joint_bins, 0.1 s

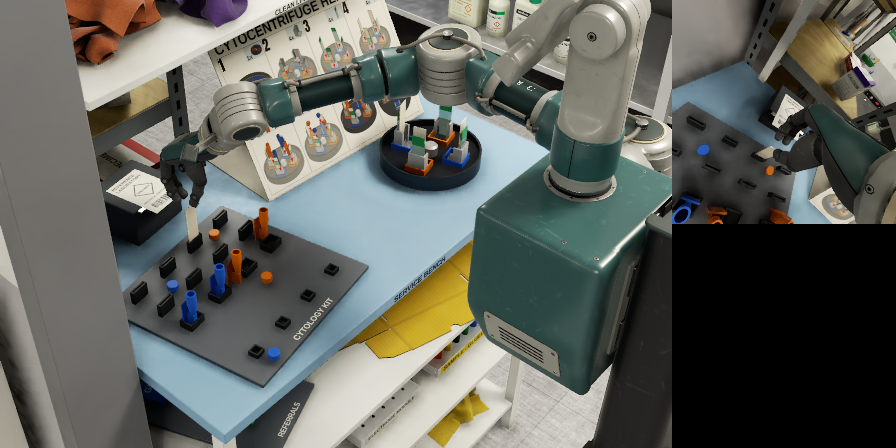R joints 88 13 -98 69 59 -56 58, 695 72 122, 3 2 -100, 98 19 3, 12, tips 15 33 125, 24 60 126, 7 60 125, -10 40 66, -21 39 60. Torso joints 691. Base. Camera -343 834 1113, 52 -56 -64, -74 -68 0

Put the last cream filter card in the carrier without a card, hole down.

126 128 127 129 124 130 131 0 128 129 128 128 127 128 128 127 128 128 128 128 128 128 128 128 128 128 128
